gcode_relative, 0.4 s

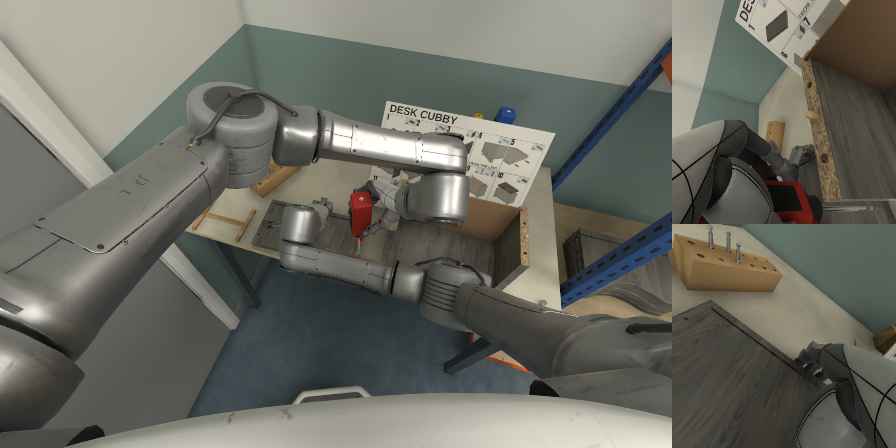R 609 17 806, -2 1 -100, 94 -35 -3, 104, tips 6 -37 116, 25 137 117, 7 136 118, -12 136 115. L 518 -106 986, -7 51 -86, -99 -11 2, 35, tips 14 -22 134, 27 -73 135, 7 -75 135, -11 -76 131. Base. Head -5 56. Camera 125 -7 1569, 56 -5 -83, -9 -100 0

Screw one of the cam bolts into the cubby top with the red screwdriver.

T2 G91 G1 X0.2 Y0.1 Z3.7 A0.0 B0.0 C0.0 S20.4
